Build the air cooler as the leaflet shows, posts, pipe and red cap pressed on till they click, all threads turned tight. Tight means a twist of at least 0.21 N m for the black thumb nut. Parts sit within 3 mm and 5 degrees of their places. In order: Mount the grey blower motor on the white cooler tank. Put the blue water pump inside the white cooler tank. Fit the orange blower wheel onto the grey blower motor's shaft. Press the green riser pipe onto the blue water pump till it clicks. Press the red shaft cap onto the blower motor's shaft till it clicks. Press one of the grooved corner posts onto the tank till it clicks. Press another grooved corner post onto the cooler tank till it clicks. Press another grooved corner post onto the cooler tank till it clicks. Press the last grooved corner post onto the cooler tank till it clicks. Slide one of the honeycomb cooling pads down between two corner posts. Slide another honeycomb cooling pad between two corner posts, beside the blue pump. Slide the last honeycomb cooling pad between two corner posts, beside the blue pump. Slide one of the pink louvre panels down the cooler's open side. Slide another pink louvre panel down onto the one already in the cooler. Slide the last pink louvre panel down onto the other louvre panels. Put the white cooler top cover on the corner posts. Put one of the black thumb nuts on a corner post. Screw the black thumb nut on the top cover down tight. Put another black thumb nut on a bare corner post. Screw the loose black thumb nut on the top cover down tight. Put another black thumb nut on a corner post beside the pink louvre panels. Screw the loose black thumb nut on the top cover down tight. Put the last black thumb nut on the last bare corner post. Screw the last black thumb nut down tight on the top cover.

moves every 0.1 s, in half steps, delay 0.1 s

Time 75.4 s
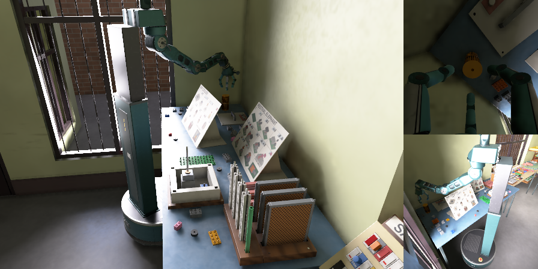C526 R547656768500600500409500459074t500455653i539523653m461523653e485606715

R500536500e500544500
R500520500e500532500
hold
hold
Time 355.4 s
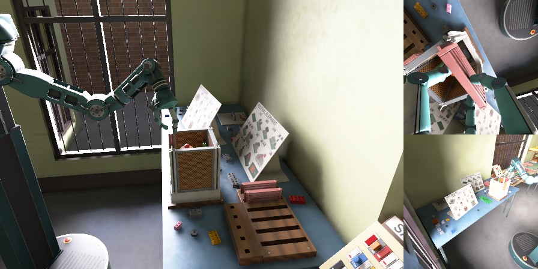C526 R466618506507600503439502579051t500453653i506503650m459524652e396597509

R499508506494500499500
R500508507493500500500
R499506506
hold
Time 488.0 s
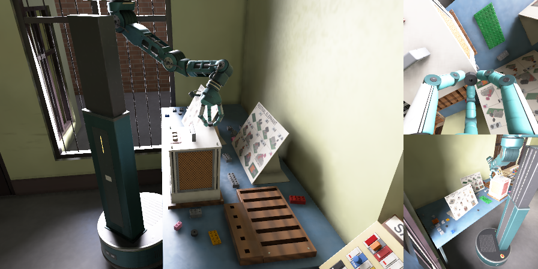C526 R509626535500600501570499571029t500477652i520511652m480511652e465571581

R497500502499400498500i501500499
R497500502499400498500i501500500m499501500
R497500499500398500500t500499500i501501500
R499500498498398501500i501501501
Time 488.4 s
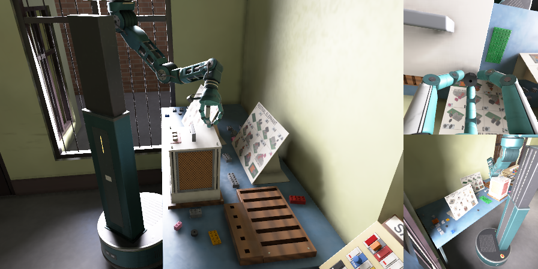C526 R509626536500600501506499600031t500476652i520512652m479512652e456584586

R500500500500400500500m499501500
R498500501500400500500
R499500498500406500500i501500500
R499500498499440498500
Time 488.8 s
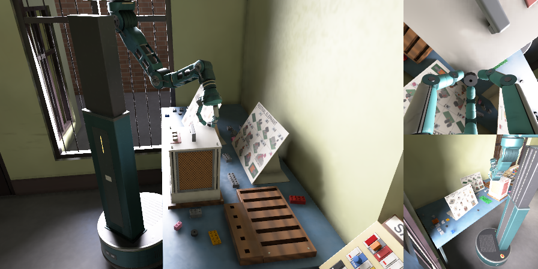C526 R509626535499600500440499580033t500475652i521512652m478513652e448590586

R500500500499476498500
hold
R500500500
Rt500502500i498499500m502499500
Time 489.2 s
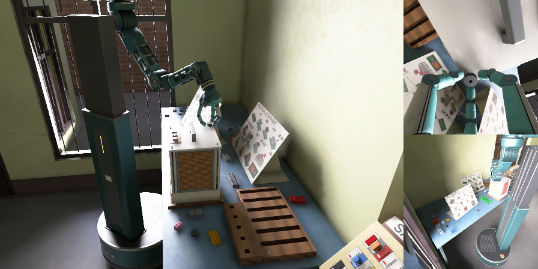C526 R509626535500600499431500573034t500475652i522513652m478513652e447590586

Rt500504500i496498500m504498500
R498500501500502500500t500504500m504498500
R498500501500506500500t500500501i499500500m501500500
R499500503500514500500t500504499i495497498m505497498
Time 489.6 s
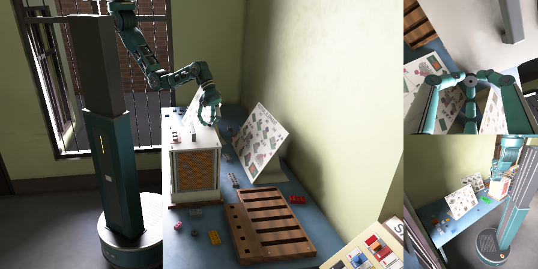C526 R509626535500600499433500574027t500479652i519511652m481511652e447590586

R501500502501544502500t500509497i489494495m511493495
R500500500501578502500t500513494i484491492m517490492
R500500500500596500500t500512494m515491492
R500500500499600498500
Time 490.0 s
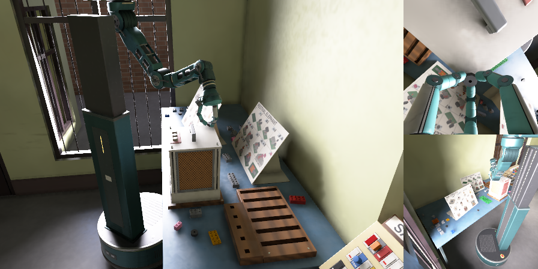C526 R509626536500600500473499596021t500481652i516509651m484509652e452588587

R500500500500602500500
R502498499500602500500
R502498499500600500500
R502498499498600501500
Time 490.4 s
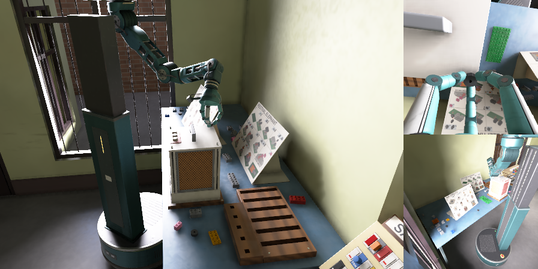C526 R509626536500600501544499590021t500481652i516509651m484509652e461579585

R500498500500600500500
R499498498500594500500
R499498498500562500500
R497498499t500508497i491494496m509494496
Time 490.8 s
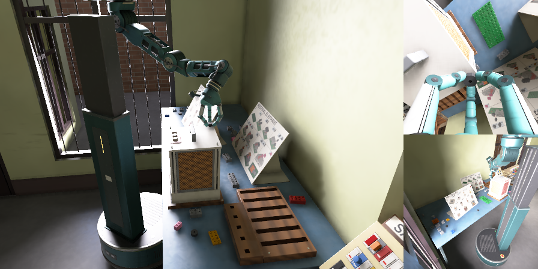C526 R509626536500600500588500548021t500480652i516509651m484509652e468563579

Rt500509496i489493494m511493494
Rt500508497i491494495m509494495
Rt500506498i493496497m507496497
Rt500502499i498499499m503498499
R499500498500498500500t500499500i501500500m499500500
R499500498500496500500t500499500
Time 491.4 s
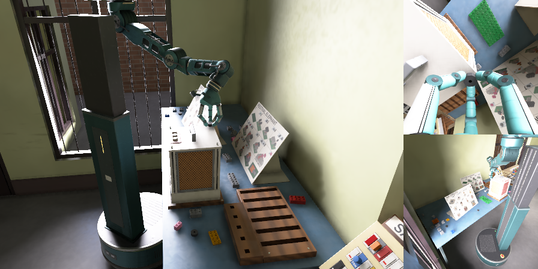C526 R509626536500600500588500547023t500480652i517510652m483510652e468563578

R500500500500486500500t500498500i501501500m498501500
R500500500500456500500t500497500i502501500m498501500
R500500500500422500500m498501500
R498500501500404500500
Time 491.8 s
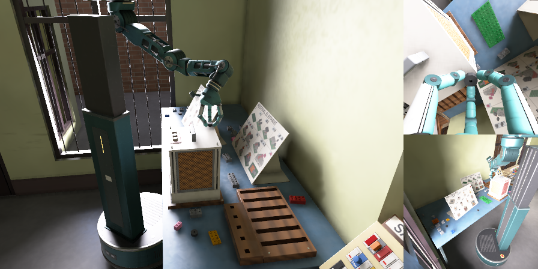C526 R509626535500600500576500565029t500477652i520511652m481511652e465571582

R497500502500400500500i501501500m498501500
R498500501500398500500t500499500m498501500
R498500501500398500500i501501500
R500500500500400500500
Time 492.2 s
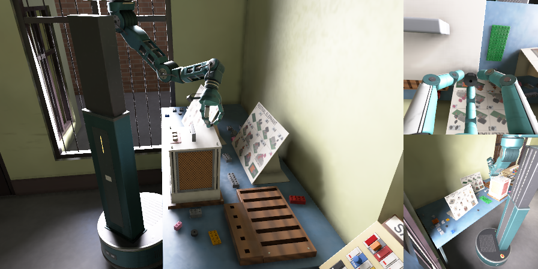C526 R509626535500600501514499599032t500476652i521512652m479512652e456584586

R497500499500400500500
R497500499499400498500
R497500499499406498500
R499500498499440498500i501500500
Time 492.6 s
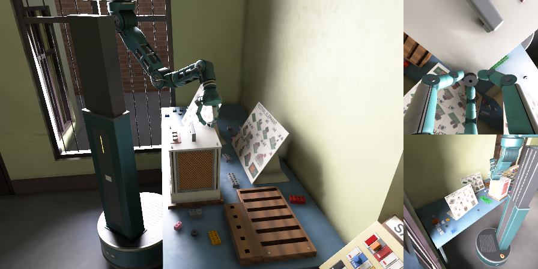C526 R509626536500600500446500584033t500475652i521512652m479512652e448590586

R500500500500476500500
hold
hold
R500500500500502500500t500502500i498499500m502499500
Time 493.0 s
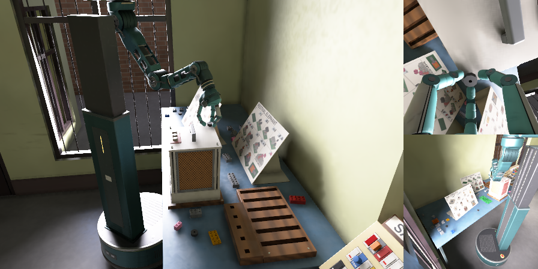C526 R509626535500600500431500573033t500475652i522513652m479512652e447590586

Rt500505500i496498500m504498500
R500500500500504500500
R500500500500514500500t500501500i499499500m501499500
R500500500500546500500t500503498i496498498m504498498
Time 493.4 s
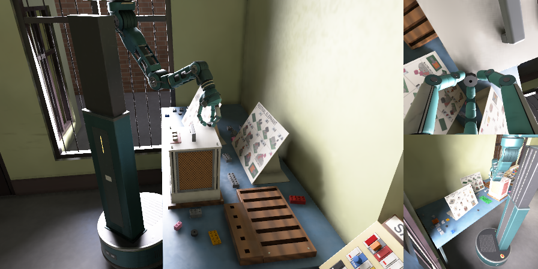C526 R509626535500600500433500574026t500479652i519511652m482511652e448590586

R498500501500578500500t500507496i491495495m510494495
R501500502500596500500t500513495i484491492m516491492
R503498501500600500500t500512495
R502498499500600500500
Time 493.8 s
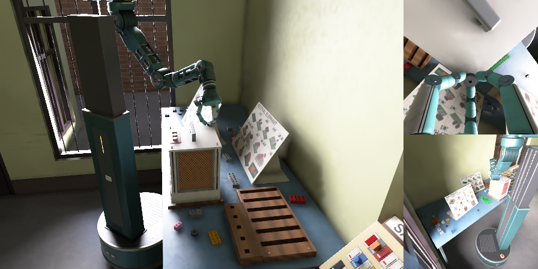C526 R509626536500600500482500598022t500481651i516509651m484510651e454586587

R502498499500602500500
R502498499498602501500
R502498499498600501500
R502498499500600500500
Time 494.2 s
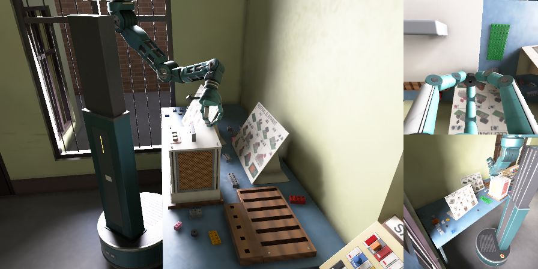C526 R509626536500600500552500586021t500481651i516509651m484509651e463575583

R499498498502594499500
R499498498500562500500
R499498498501526502500
hold
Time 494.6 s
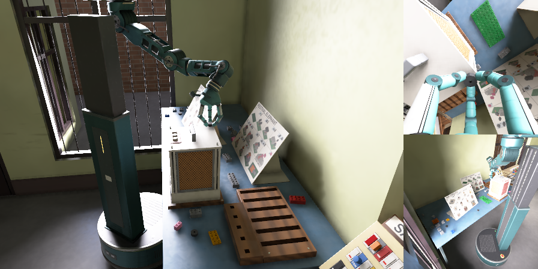C526 R509626536500600499588501547021t500481651i516509651m484509651e469562578

hold
R499498498501498497500t500509496i490494495m511493494
Rt500503499i496498499m504498499
R500498500500496500500t500499500i501500500m499500500
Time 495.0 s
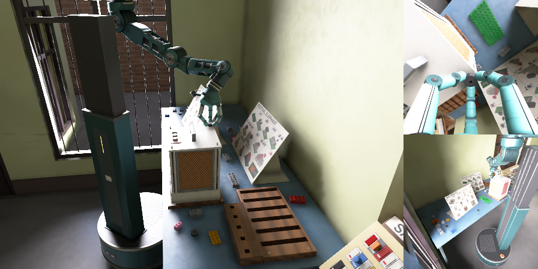C526 R509626536500600500588500547022t500481651i517510651m484510652e468563578

R500498500500486500500t500499500m499501500
R500500500500454500500t500498499i501501499m499501499
R500502500500422500500t500498499i501501499m498501499
R498502501500402500500t500498500m498501500
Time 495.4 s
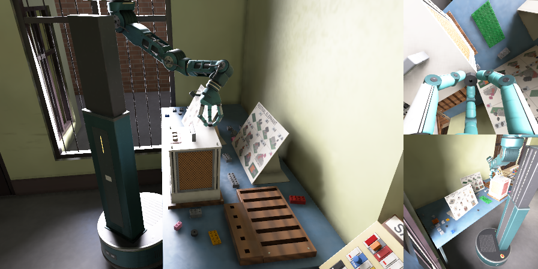C526 R509626535500600500576500565026t500478651i519511651m482510651e465571582

R498500501500398500500
R498500501500400500500
R497500499500400500500t500499501i502501501m498501501
R497500499500400500500
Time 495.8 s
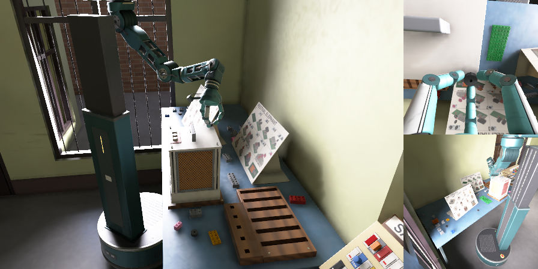C526 R509626535500600501515500599029t500477652i519511651m480511652e456584586

R498500501500400500500
R500500500500400500500t500499500
R500500500499406498500i501501501
R499500498499440498500
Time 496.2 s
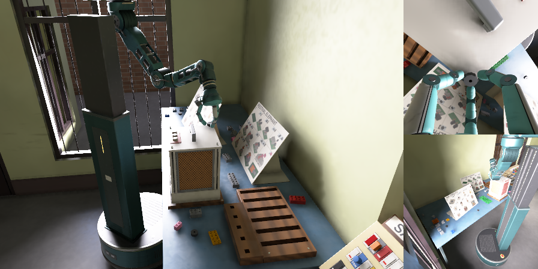C526 R509626535499600500446500584032t500475652i521512652m479512652e448590586

R499500498500476500500
hold
R500500500500500500500
Rt500502500i497498500m502499500
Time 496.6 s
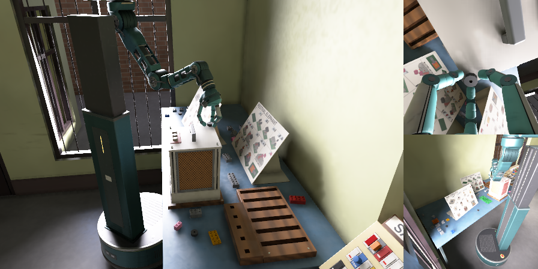C526 R509626535500600500432500573033t500475652i522513653m479512652e447590585

R498500501t500505500i495497500m504498500
R498500501500502500500
R498500501500504500500t500501500i498499499m502499499
R500500500500514500500t500505498i493496497m507496497
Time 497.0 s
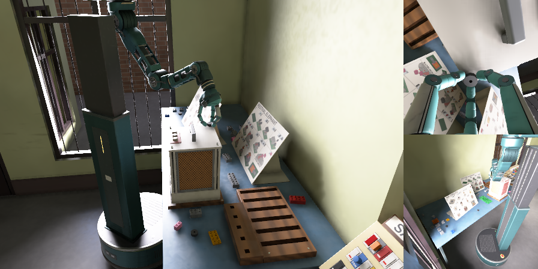C526 R509626535500600500432500574025t500479652i518510653m482511653e447590586

R500500500500546500500t500510495i487492493m513492493
R500500500500578500500t500513494i484491491m516491491
R501500502500596500500i485491492
R501498502500600500500m515491492
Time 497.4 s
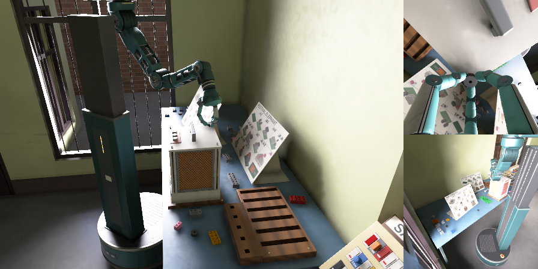C526 R509626535500600500465500594021t500481651i516509651m483510651e452588587

R501498502500602500500
R502498499500602500500
R502498499500600500500
R502498499500600500500
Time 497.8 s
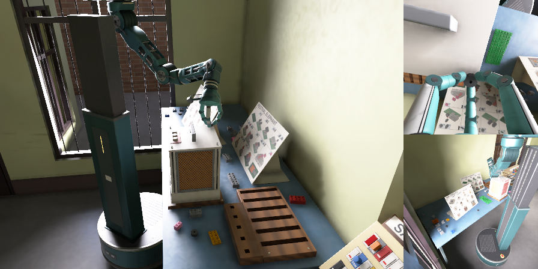C526 R509626535500600500536499593021t500481651i516509652m483510651e460579584

R502498499500600500500
R502498499500594500500
R499498498501562502500
hold
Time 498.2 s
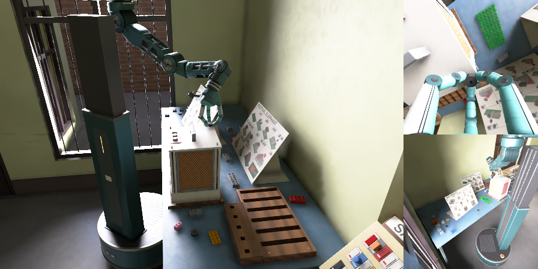C526 R509626536500600500586500551021t500481651i516509652m483510651e468563579

R500498500500504500500
hold
hold
Rt500508497i488493494m513492494
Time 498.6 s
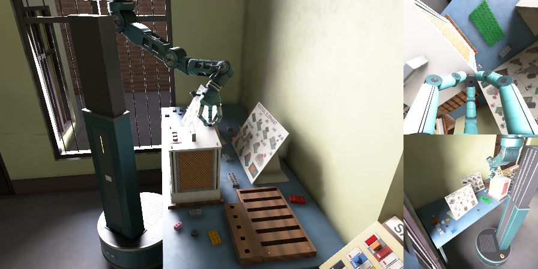C526 R509626536500600500588501547021t500481651i516509652m483510651e469562578

hold
R501496497
R502496496t500507497i491495495m510493495
Ri490495495
Rt500508496i488494494m512493494
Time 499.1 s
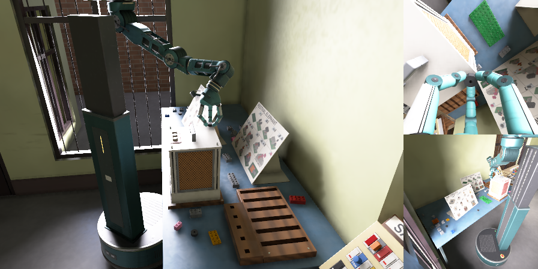C526 R509626535499600500588500547022t500481652i516509652m483510652e469561578

Rt500510496i487493493m513492493
Rt500511495i485492492m515491492
Rt500505497i492496496m508495496
Rt500499500i500500501m500500501
R501498497499496498500t500499500i501501500m499501500
R501498497500494500500t500499500i501501500m498501500
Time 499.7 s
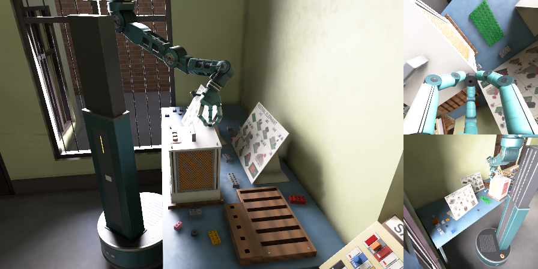C526 R509626535500600500588500548025t500479652i518510653m482510653e469562578

R502500499502474499500t500498500i501501499m498501499
R503500501502440499500t500497500i501501499m497501500
R499502503500414500500m498501500
R497500502498402501500t500499500
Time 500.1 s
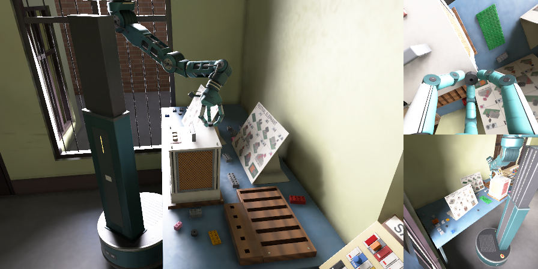C526 R510626535500600501565499576030t500476652i520511652m480512652e464572582

R497500502500400500500
R497500499500400500500
R499500498500400500500i501501500m499500500
R499502498500400500500t500499500
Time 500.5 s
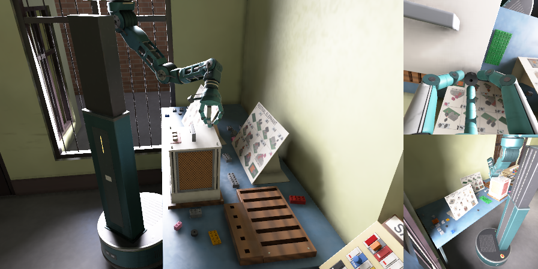C526 R509626535500600500499500600030t500476652i520512652m480512652e455585586

R498502501500400500500m499501500
R498500501499400498500
R500498500499416498500i501501500
R499500498500454500500
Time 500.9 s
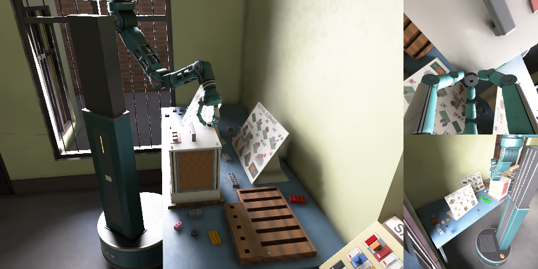C526 R510626535500600500436500577033t500475652i521512652m479512652e448590586

R499500498t500499501
hold
hold
hold
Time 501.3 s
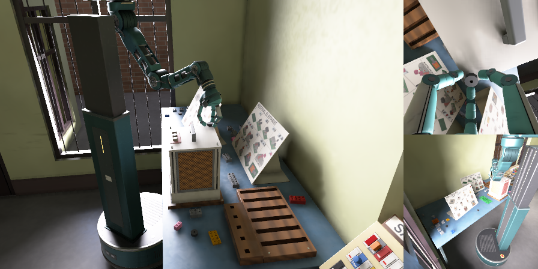C526 R510626535500600500432500573034t500474653i522513652m478512652e448590585

hold
R497500502
hold
hold
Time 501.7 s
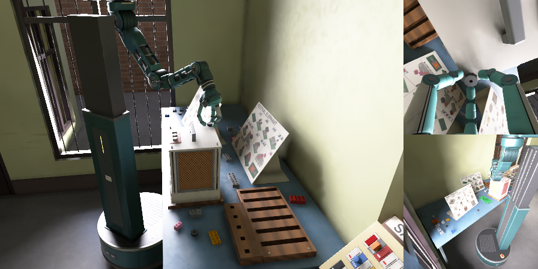C526 R509626535500600500432500573034t500474653i522513652m478512652e447590586

hold
Rt500506500i497498501m504498501
R498502501500502500500
R498502501500504500500i496498500m504498500
R498500501500514500500t500502499m503498499
R498500501500546500500t500506497i494496496m507496496
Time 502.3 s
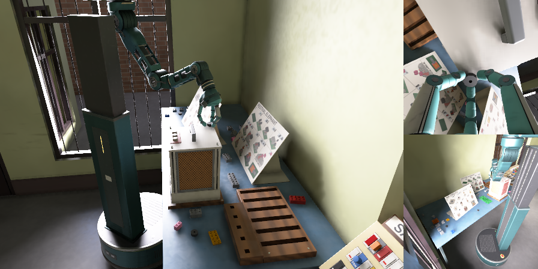C526 R509626535500600500433500575026t500479653i519511653m481511653e448590586

R498500501500578500500i494497497
R500500500500596500500
R500498500500600500500t500508497i494497498m507496497
R498498501500600500500t500509496i492495496m508495496
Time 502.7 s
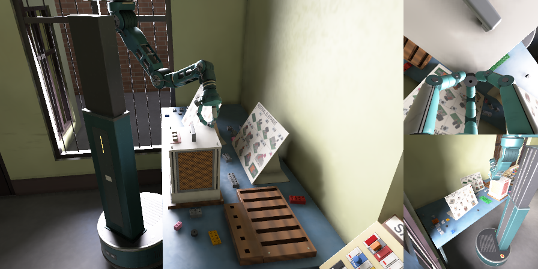C526 R509626535500600500482500598023t500480652i517510651m483510652e454586587

R498498501500600500500t500510496i491494495m510494495
R500498500498602501500t500511495i489493494m512493494
R500498500498602501500t500512495i488493494m513492493
R500498500500600500500t500513494i487492493m514492492
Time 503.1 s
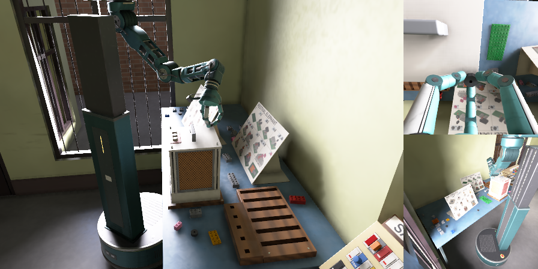C526 R509626535500600500552500586022t500480652i516509651m483510652e463575583

R500498500500594500500m513492493
R497498499500560500500t500509496i492495496m508495496
R498496501500524500500i492495496m508495496
Ri492494496m508494496
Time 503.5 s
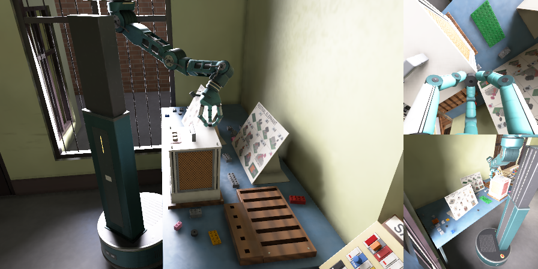C526 R509626535500600500588500548022t500481652i517510651m484510651e468563578

R498498501i492494496
Rt500506497i494496497m506496497
Rt500502499i498498499m502498499
R500498500500498500500t500499500i501500500m499500500
R498498501500496500500t500499500i501501500
